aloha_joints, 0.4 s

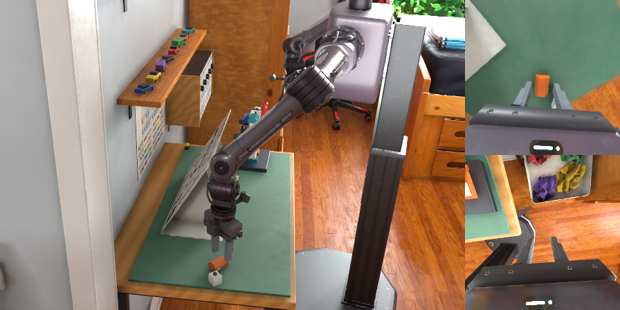R joints 93 80 -126 125 -62 -18 -59, 304 -319 140, 0 0 -100, 18 -98 0, 36. L joints 81 89 -130 83 -42 5 -32, 280 580 52, 0 0 -100, -87 49 0, 44. Torso joints 762. Base. Camera -101 1712 954, 27 -85 -45, -94 -32 4
[1.420, 1.547, -2.264, 1.455, -0.728, 0.081, -0.563, 0.40, 1.620, 1.391, -2.191, 2.184, -1.081, -0.310, -1.035, 0.32, 0.762, 0.000, 0.000, 0.000]

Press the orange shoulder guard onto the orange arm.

[1.411, 1.538, -2.268, 1.451, -0.716, 0.083, -0.556, 0.40, 1.620, 1.390, -2.191, 2.183, -1.081, -0.310, -1.035, 0.32, 0.762, 0.000, 0.000, 0.000]
